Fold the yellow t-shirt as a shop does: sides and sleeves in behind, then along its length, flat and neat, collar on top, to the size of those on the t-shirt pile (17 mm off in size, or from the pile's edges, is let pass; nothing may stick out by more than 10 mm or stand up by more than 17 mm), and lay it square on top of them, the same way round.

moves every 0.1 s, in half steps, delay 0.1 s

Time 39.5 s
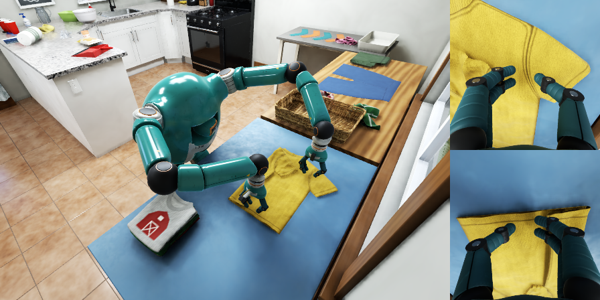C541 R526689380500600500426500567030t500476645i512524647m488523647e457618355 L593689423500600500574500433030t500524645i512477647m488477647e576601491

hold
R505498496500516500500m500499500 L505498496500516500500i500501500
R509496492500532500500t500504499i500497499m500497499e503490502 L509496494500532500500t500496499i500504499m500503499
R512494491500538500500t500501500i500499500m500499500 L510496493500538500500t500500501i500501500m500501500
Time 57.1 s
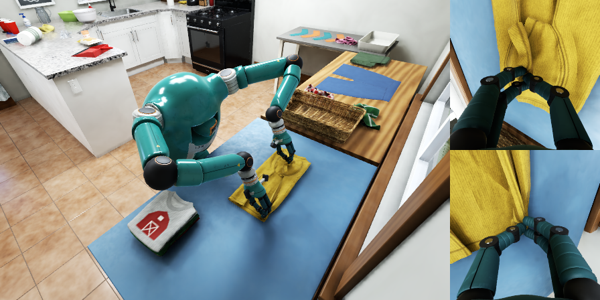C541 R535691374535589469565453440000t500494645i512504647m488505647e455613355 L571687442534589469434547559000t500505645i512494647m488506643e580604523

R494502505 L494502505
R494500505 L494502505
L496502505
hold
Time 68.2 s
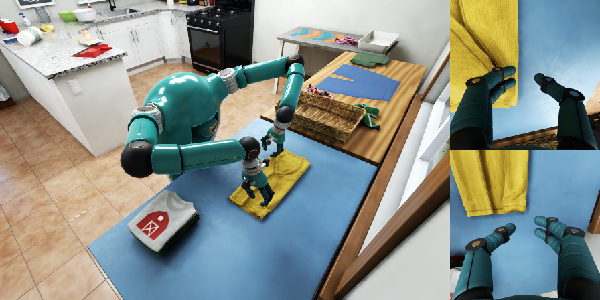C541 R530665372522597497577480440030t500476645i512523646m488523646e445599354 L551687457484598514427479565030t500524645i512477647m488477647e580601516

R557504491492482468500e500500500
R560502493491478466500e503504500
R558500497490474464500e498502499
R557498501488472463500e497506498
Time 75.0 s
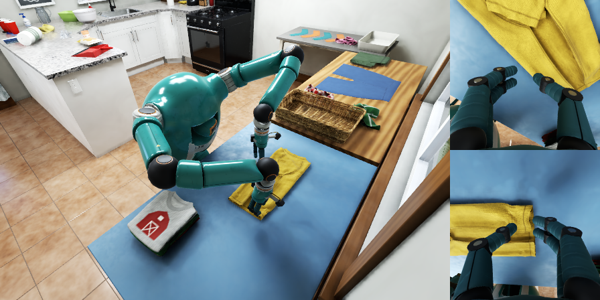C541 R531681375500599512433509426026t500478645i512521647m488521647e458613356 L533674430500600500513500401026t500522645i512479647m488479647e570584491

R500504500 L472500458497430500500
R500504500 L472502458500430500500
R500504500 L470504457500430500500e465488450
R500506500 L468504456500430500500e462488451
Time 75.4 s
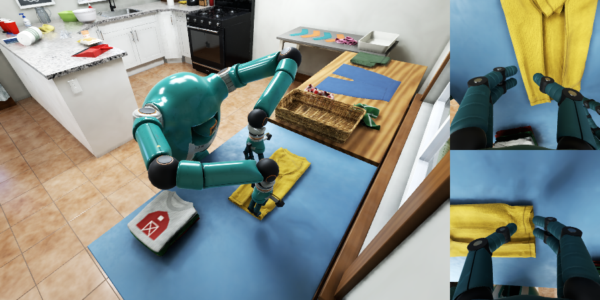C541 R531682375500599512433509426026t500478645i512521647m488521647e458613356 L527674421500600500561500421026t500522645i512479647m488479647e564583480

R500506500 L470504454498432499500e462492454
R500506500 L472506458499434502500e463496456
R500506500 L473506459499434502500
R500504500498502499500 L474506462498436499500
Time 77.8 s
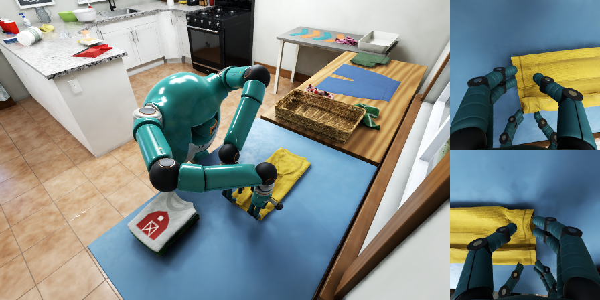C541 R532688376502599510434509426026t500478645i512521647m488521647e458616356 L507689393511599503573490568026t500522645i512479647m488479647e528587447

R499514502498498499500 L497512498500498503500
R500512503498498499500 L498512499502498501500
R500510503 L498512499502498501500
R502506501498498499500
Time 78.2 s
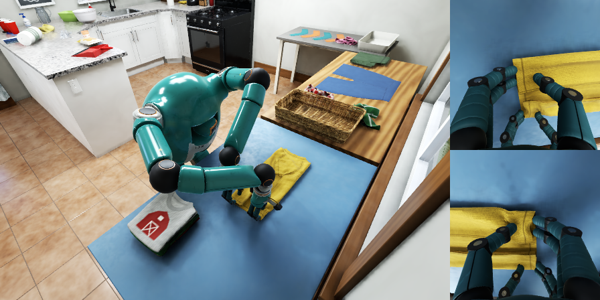C541 R532691376503600509435509424026t500478645i512521647m488521647e458617356 L506692393509600504572491569026t500522645i512479647m488479647e529590445

R500502500 L500502500
hold
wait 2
R500502500 L500502500
R500506500 L500506500
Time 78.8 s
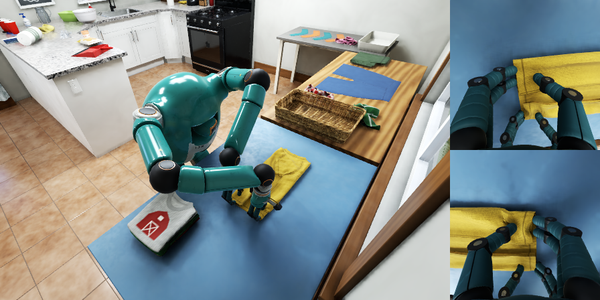C541 R532691376503600509436509424026t500478645i512521647m488521647e458617356 L506692393509600504572491569026t500522645i512479647m488479647e529590445

R500510500 L500510500
R500510500 L500510500
R500508500 L500508500
R500506500 L500506500
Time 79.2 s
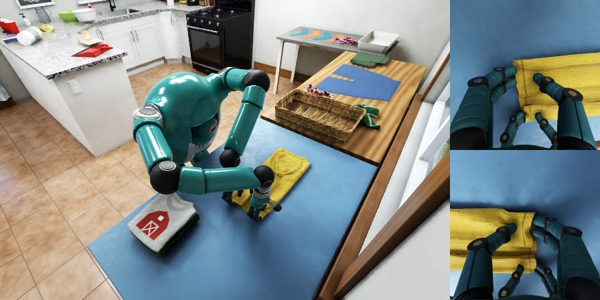C541 R532693376503600509436509424026t500478645i512521647m488521646e458618356 L506694393509600504572491569026t500522645i512480646m488479647e529591445

R500506500 L500506500
Ri500501500
Li500498501
Rm500501501
Rt500504500i500496500m500497501 Lt500496500i500502501m500504500
R503504502t500505500i500495500 L503504502i500503501m500505500
R504504505m500496500 L505506504t500495500i500503501
R504506505t500505500i500495500m500496500 L505506506t500495500i500504501m500505500
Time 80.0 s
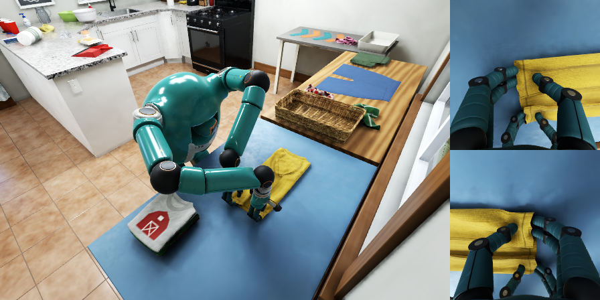C541 R532693376503600509436509424021t500480646i512518647m488519646e458618356 L506694393508600504572491569021t500520645i512482646m488481647e529591445

R504506505t500505500i500495500m500496500 L507506508t500495500i500504501m500505500
R505506504t500505500i500495500 L507506508t500495500m500505500
R505506504t500505500i500495500m500496501 L508506506t500495500i500504501m500505500
R504506505t500505500i500495500m500496501 L506506505t500495500i500504501m500505500
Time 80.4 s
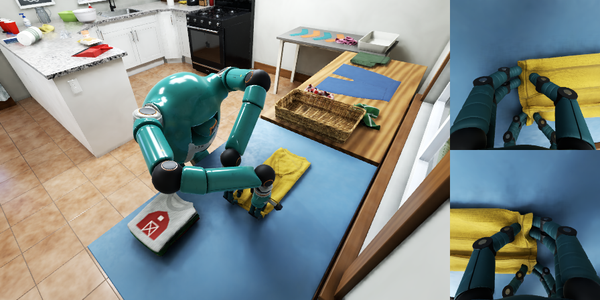C541 R533693378504600509436509424011t500486645i512513647m488514646e459619356 L507694394508600504572491569011t500515645i512487646m488486647e530591445

R503506502t500505500i500495500 L506506505t500495500i500504501m500506500
R502506501t500505500i500494500m500495500 Lt500495500i500504501m500506500
Rt500505500i500494500m500495500 Lt500495500i500504501m500506500
Rt500500499i500493499m500494500 L503506502t500494500i500504501m500506500
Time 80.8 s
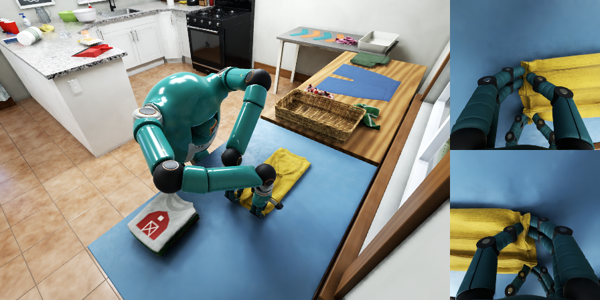C541 R533693378504600509436509424003t500490646i512509647m488511647e460619357 L508694394508600504572491569001t500510646i512493646m488491647e530590446

Ri500492499m500494500 Lt500494499i500505500m500507499
R500508500t500500499i500492498m500493499 Lt500495499i500505500
Rm500493499 Lt500488494i500508496m500510495
Rt500502499i500496498m500498499 Lt500479489i500515493m500517491
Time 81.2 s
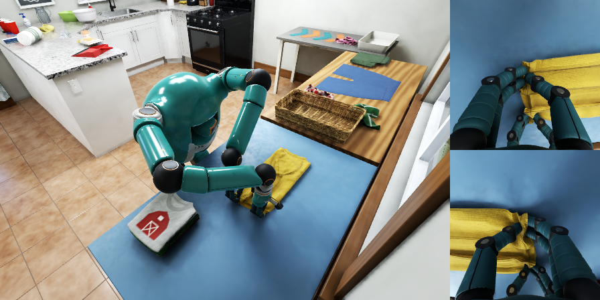C541 R533693378504600509436509424002t500487646i512506648m488507647e460619357 L508694394508600504572491569000t500508647i512495647m488494648e530590446

Rt500511495i500489495m500491496 Lt500472483i500520489m500523487
Rt500521490i500482491m500484492
Rt500527486i500477488m500479489
Rt500526486i500478488
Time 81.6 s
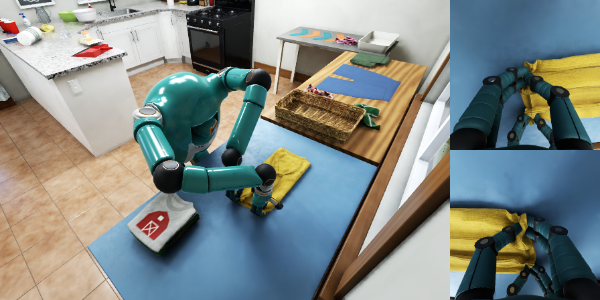C541 R534693379504600509436509424000t500488645i512504647m488505647e460619357 L508694395509600504572491569000t500506646i512498646m488496647e530590446

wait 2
R502496501 L502494504
R503486502 L505484506
R505478506 L507476508
R507472508 L507472508
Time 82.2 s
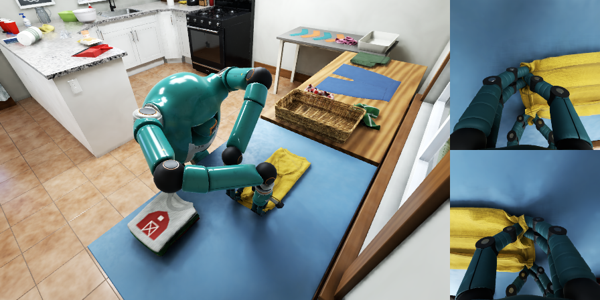C541 R534691379503600509436509424000t500489645i512503647m488504646e460618357 L509692395509600504572491569000t500506646i512498646m488496647e531589447

R510470510 L507472510
R511470511e516478509 L510470513499500502500
R513470515499502502500 L513470515
R515470517 L517470518
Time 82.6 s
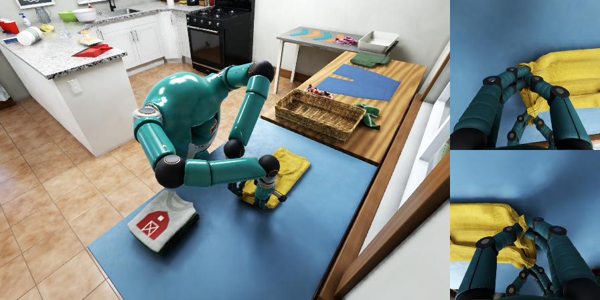C541 R536685381503600508436509424000t500489645i512503647m488504646e462615358 L511686398508600504572492569000t500506646i512498646m488496647e533584450

R517470518499500502500 L515472519500500503500
R515470517 L517470518
R515472517499500502500 L517472518499500502500
R515474517498500503500 L514474518499500502500
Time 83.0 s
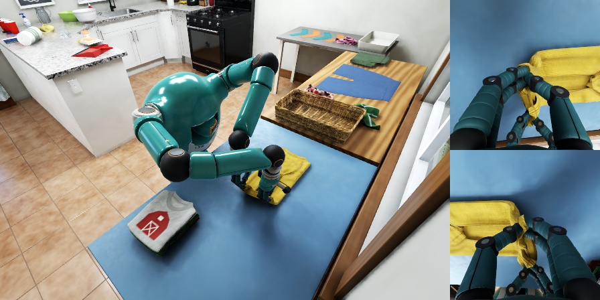C541 R540678385502600507435507424000t500489645i512503647m488504646e466610361 L515679402507600503572493569000t500506646i512498646m488496647e537577457

R515474517 L515476517498500503500
R515476514497500500500 L515476517
R513480513497502500500 L513480515499500502500
R510482513499502502500 L510484513
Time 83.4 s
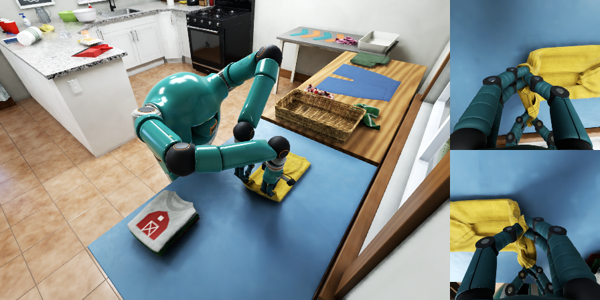C541 R542673388501600506435505424000t500489645i512503647m488504646e469608363 L517674405505600502572495569000t500506646i512498646m488496647e540574461

R507490508499500502500 L505492506
L502496501
hold
L500500500
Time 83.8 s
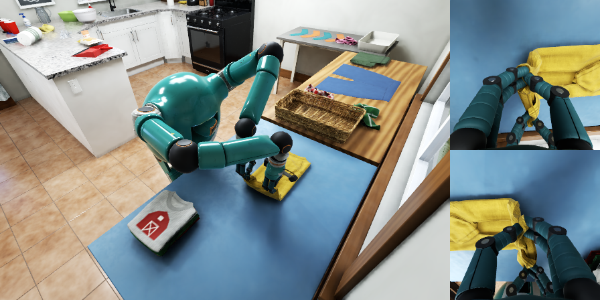C541 R543671390500600505435504424000t500489645i512503647m488504646e472607365 L518672406505600502572495569000t500506646i512498646m488496647e542572463

hold
R502496501 L503498502497500500500
R505488506 L507490508
R510480513499500502500 L510480513499500502500
R513476515 L512474517499500502500
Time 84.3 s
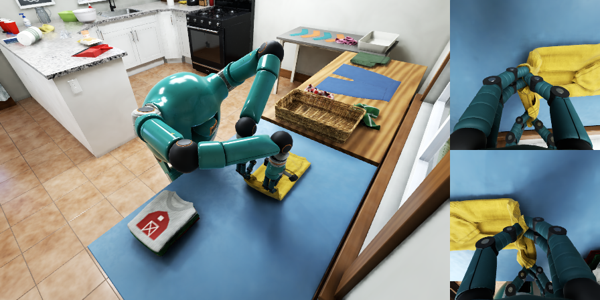C541 R544670390500600505435504424000t500489645i512503647m488504646e472606366 L519671407505600500572496569000t500506646i512498646m488496647e542571465

R515474517498500503500 L517474518498500503500
R517474518 L517474521
R520472520496502502500 L520474523499500502500
R520472523 L522472524498500503500
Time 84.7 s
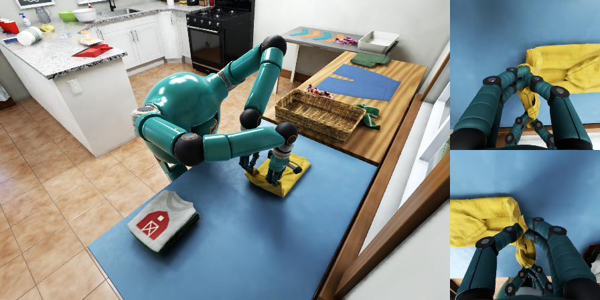C541 R547665394499600504435502424000t500489645i512503647m488504646e476604370 L522666411503600499572498569000t500506646i512498646m488496647e546568471

R522472524498500503500 L523472525
R523474525498500503500 L524474528499500502500
R525474527 L524474528499500502500
R525476527497500500500 L524476528498500503500
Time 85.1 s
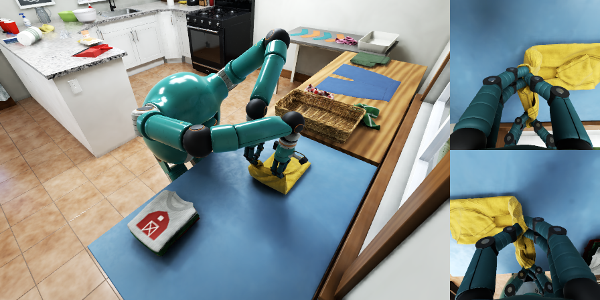C541 R551659399496600502434499424000t500489645i512503647m488504646e481601376 L527660416502600497572501569000t500506646i512498646m488496647e550565480

R525478527496500502500 L524480528498500503500
R525480527495500504500 L525484529496500502500e529504548
R525484527496502505500 L525484529496500502500e533512548
R523488525498502503500 L525488527498500503500
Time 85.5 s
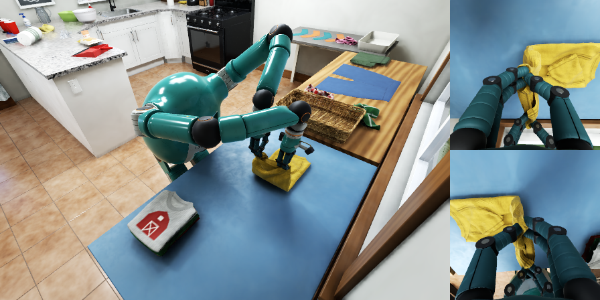C541 R556654405495600499435496424000t500489645i512503647m488504646e487599384 L532655422500600495572504569000t500506646i512498646m488496647e555564490

R522490524496500502500 L522490524498500503500
R519490522496500502500 L519492522498500503500
R515492517 L514494518498500503500e520512530
R508498509499500502500 L507498510
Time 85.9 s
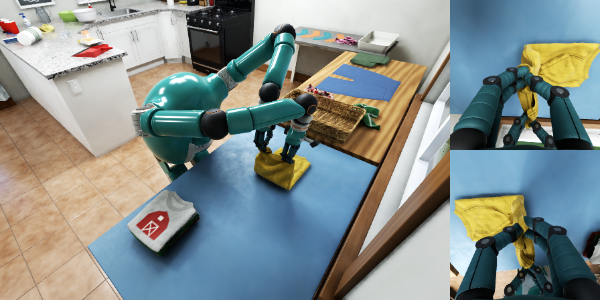C541 R561652410493600497434493425000t500489645i512503647m488504646e493599393 L537653428497600493572507569000t500506646i512498646m488496647e560566499

hold
hold
hold
hold
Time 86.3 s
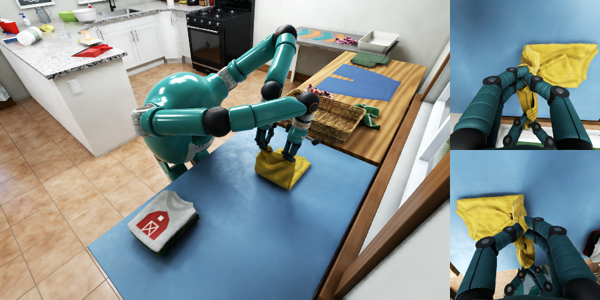C541 R562651411492600496434492425000t500489645i512503647m488504646e494599396 L538652429497600492572508569000t500506646i512498646m488496647e562567501

R500500497 L500500497 B500501500
R495500494 L498500493 B500503500
R493500490 L493500490 B499506500
R490500487 L490500487 B499509500
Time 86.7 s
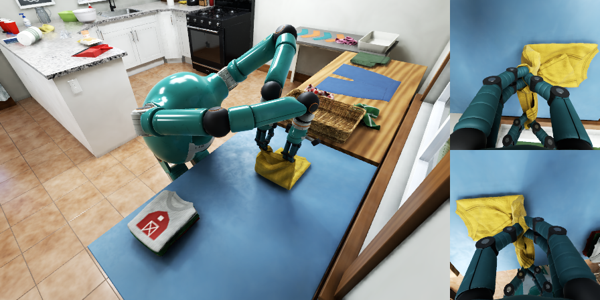C541 R562651411492600496434492425000t500489645i512503647m488504646e494599395 L538652429497600492572508569000t500506646i512498646m488496647e562567501

R487500485 L487500485 B499511500
R485500481 L485500481 B499513500
R483500477 L484500478 B499514500
R483500477 L483498477 B499515500
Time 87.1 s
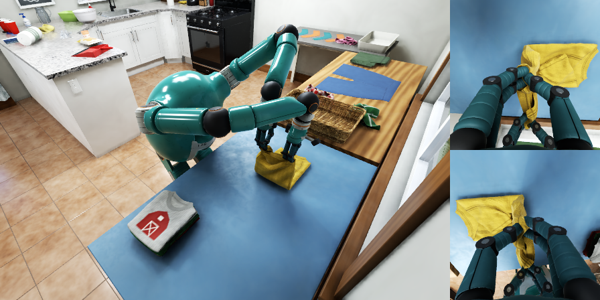C541 R562651411492600496434492425000t500489645i512503647m488504646e494598394 L538652429497600492572508569000t500506646i512498646m488496647e563567500

R481500478 L483500477 B499515500
R481500478 L483500477 B499514500
R483500479 L484500478 B499513500
R485500481 L486500482498500499500 B499511500
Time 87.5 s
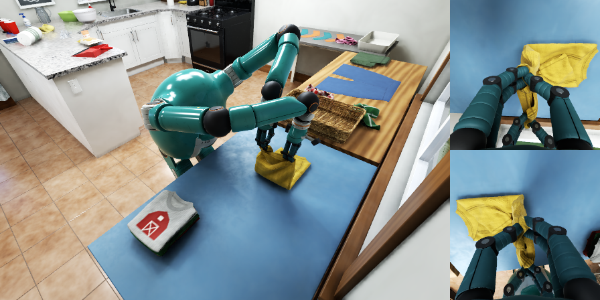C541 R562651411492600496434492425000t500489645i512503647m488504646e494598394 L538652429497600492572508569000t500506646i512498646m488496647e565567500

R488500483 L489500484 B499510500
R491500488 L491498488 B499507500
R495500494 L495500494 B499504500
hold
